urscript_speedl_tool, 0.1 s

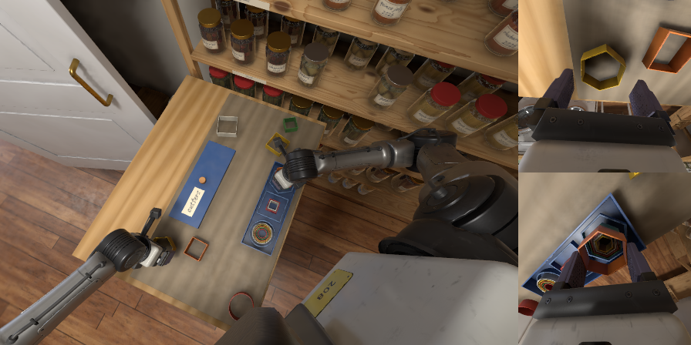R 88 700 215, -11 99 13, 79 0 61, 65. L -315 713 -9, 0 100 0, 89 -1 -45, 90. Base. Camera 796, 0 95 32, 100 0 0

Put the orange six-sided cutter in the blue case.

speedl(in_tool([0.000, 0.000, 0.000, 0.00, 0.00, 0.00]), a=5) # right
rq_move(114) # right
speedl(in_tool([0.005, -0.002, 0.063, 0.00, 0.00, 0.00]), a=5) # left
rq_move(10) # left
set_base([0.000, 0.000, 0.00])
